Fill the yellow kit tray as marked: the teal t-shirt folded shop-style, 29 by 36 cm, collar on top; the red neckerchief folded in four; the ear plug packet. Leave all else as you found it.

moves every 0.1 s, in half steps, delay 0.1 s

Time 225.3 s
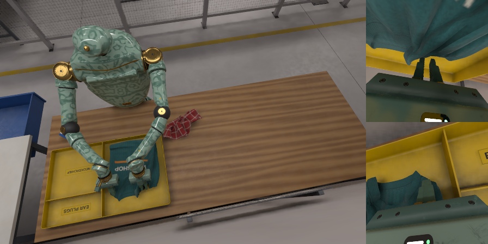C565 R390780269511581442402500482000e334728352 L438773275510584447598500518027e466712367

L508466493491500499506
L506470492493500500500e514482498
L504478495496500499500
L501488498
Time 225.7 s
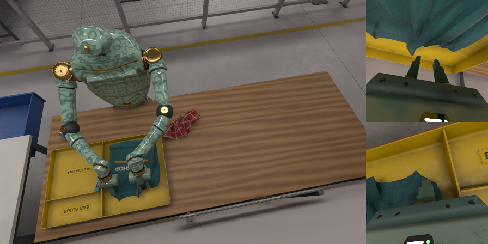C565 R390780269511581442402500482000e334728352 L439766274510581442598500518033e470709367

hold
hold
L497510500
L494520501500500500495
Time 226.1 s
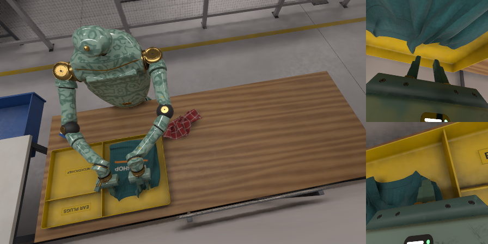C565 R390780269511581442402500482000e334728352 L439767274510581442598500518033e470709367

L492526501
L490528503500500500497
L493526502
L496524502
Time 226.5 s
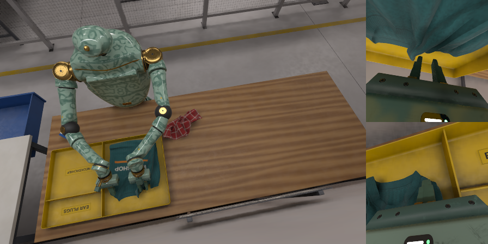C565 R390780269511581442402500482000e334728352 L437773274510581442598500518025e467712367

L498520503
L499516504
L500514503
L500514500
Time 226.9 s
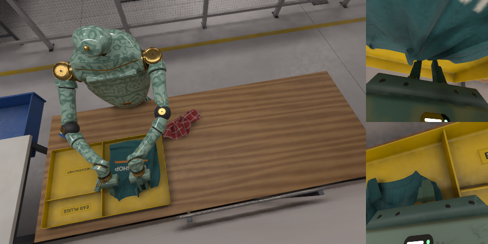C565 R390780269511581442402500482000e334728352 L437777275510581442598500518025e466714368

L499512502
L499510502
L502506501
L500506500
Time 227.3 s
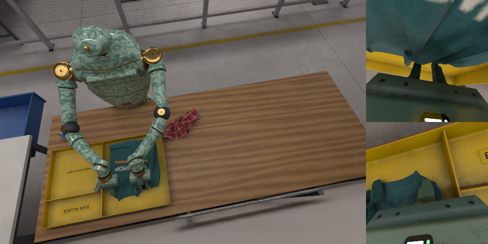C565 R390780269511581442402500482000e334728352 L437779275510581442598500518025e465715368

hold
hold
L504506501500500500496
L504506501500500500490
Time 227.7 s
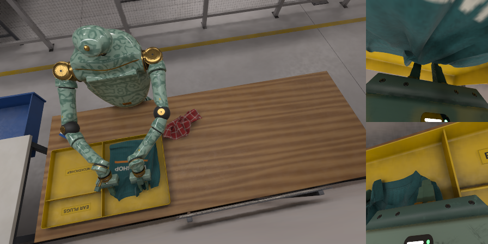C565 R390780269511581442402500482000e334728352 L437779275510581442598501517023e465715368

L506506502
L509506501501500498497
hold
L506506502501500498497
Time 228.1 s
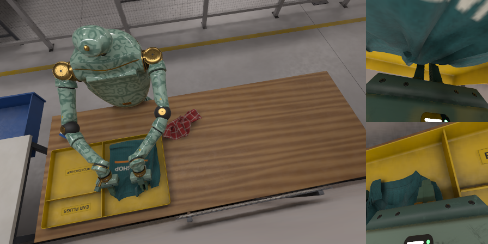C565 R390780269511581442402500482000e334728352 L437779275510580441598501517013e466715368

L508506503
L509506501503500500495
L509506501503500500495
hold
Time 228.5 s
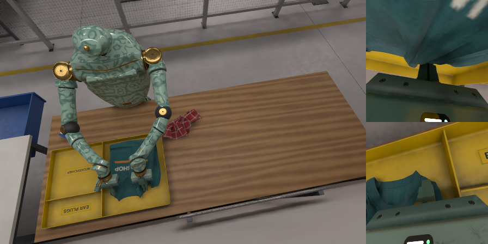C565 R390780269511581442402500482000e334728352 L439779275510581442599500517002e467715368

hold
L504506501
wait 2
L502500501
L503494500
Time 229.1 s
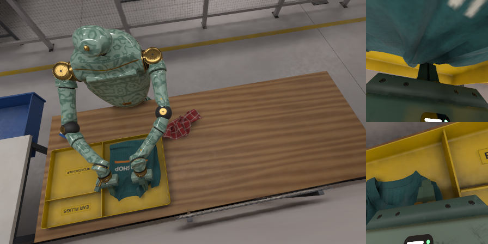C565 R390780269511581442402500482000e334728352 L439779275510581442599500517002e467715368

L503486500
L501480498
L501478498
L503476500
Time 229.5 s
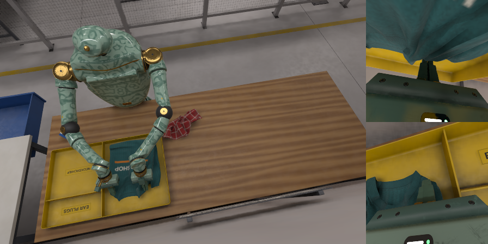C565 R390780269511581442402500482000e334728352 L439775275510581442598500517002e469713368

L508474499
L516474499
L520478500
L524484500
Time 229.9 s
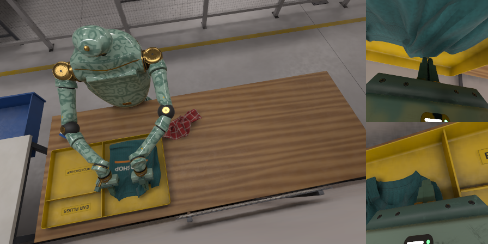C565 R390780269511581442402500482000e334728352 L443770275510581442598500517002e472711368

L527494500
L531502498
L531506498
L528508498
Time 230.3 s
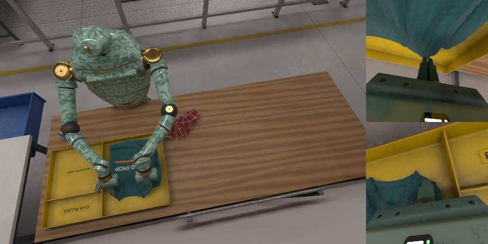C565 R390780269511581442402500482000e334728352 L449769274510581442598500517002e476711369

L521510498
L514512498
L510516497
L505518496
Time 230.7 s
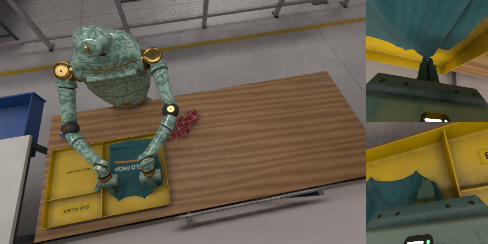C565 R390780269511581442402500482000e334728352 L453772274510581443598500517002e477712370

L502516497
L501512498
L502508501
hold
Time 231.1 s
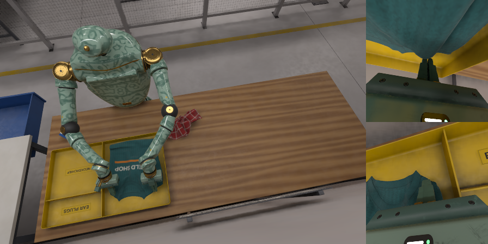C565 R390780269511581442402500482000e334728352 L453775274510581443598500517002e476713370

L500500500
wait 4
R500502500
R503502500
R508502499
R511502498
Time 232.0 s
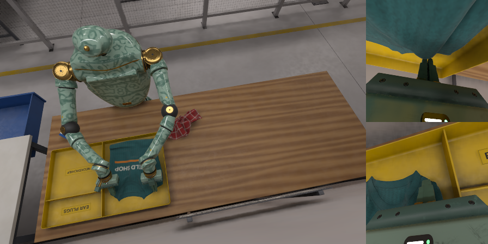C565 R391780269511581442402500482000e335728352 L453775273510581443598500517002e475713370

R513502499
R514502501
R516502499
R517502497
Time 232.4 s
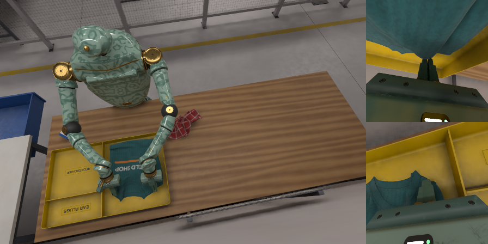C565 R393780268511581442402500482000e338727352 L453775273510581443598500517002e475713370

R520502497
R521502498
R518502499
R513502499
